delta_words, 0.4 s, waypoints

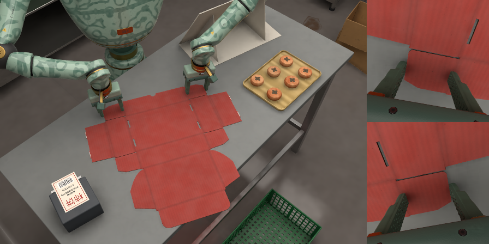R -272 1097 851, 8 100 1, -95 8 -30, 67. L 50 1097 957, -7 100 -3, -95 -7 -31, 67. Base. Camera 1113, 0 81 59, 100 0 0

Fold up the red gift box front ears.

R right 10 up 25 tipaway 3 tipright 5 close 2 L left 5 up 30 near 5 tipnear 2 tipleft 6 close 2 B500500500
